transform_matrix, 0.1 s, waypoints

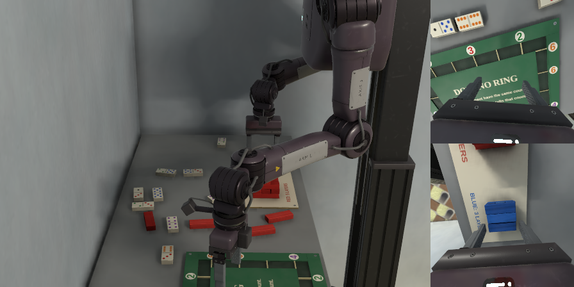R 213 -224 45, -1 0 -100, 100 0 -1, 75. L 322 438 76, 0 0 -100, -34 -94 0, 90. Base. Camera 330 1409 813, 2 -91 -41, -100 -2 0
right matrix: -0.002 1.000 -0.005 0.213 1.000 0.002 0.001 -0.224 0.001 -0.005 -1.000 0.045; gripper: 0.075
left matrix: 0.942 -0.336 0.000 0.322 -0.336 -0.942 -0.001 0.438 0.000 0.001 -1.000 0.076; gripper: 0.090
base: 0.000 0.000 0.000

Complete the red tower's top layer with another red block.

right matrix: 0.001 1.000 -0.002 0.213 1.000 -0.001 0.002 -0.224 0.002 -0.002 -1.000 0.049
left matrix: 0.941 -0.339 -0.001 0.323 -0.339 -0.941 -0.003 0.438 0.000 0.003 -1.000 0.076
